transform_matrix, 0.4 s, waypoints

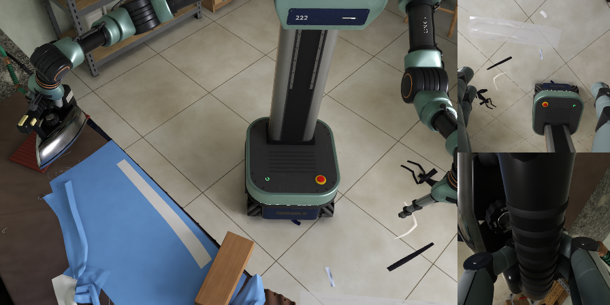R 359 -815 172, -23 -45 -86, -14 -86 49, 0, tips 0 -4 143, 12 0 143, -12 3 144. L 657 235 109, 0 0 -100, 0 -100 0, 126, tips 0 75 145, 12 -74 147, -12 -74 147. Camera 1177 -269 1044, -60 -1 -80, -2 100 0
right matrix: 0.963 -0.137 -0.233 0.359 -0.232 -0.862 -0.451 -0.815 -0.139 0.489 -0.861 0.172; gripper: 0.000; thumb: 0.000 -0.004 0.143; index: 0.012 0.000 0.143; middle: -0.012 0.003 0.144
left matrix: 1.000 0.000 -0.003 0.657 0.000 -1.000 0.004 0.235 -0.003 -0.004 -1.000 0.109; gripper: 0.126; thumb: 0.000 0.075 0.145; index: 0.012 -0.074 0.147; middle: -0.012 -0.074 0.147

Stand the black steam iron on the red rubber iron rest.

right matrix: 0.925 -0.244 -0.291 0.311 -0.354 -0.832 -0.427 -0.855 -0.138 0.498 -0.856 0.153; thumb: 0.000 0.018 0.129; index: 0.012 -0.013 0.135; middle: -0.012 -0.013 0.136
left matrix: 1.000 0.000 -0.003 0.656 0.000 -1.000 0.003 0.237 -0.003 -0.003 -1.000 0.109
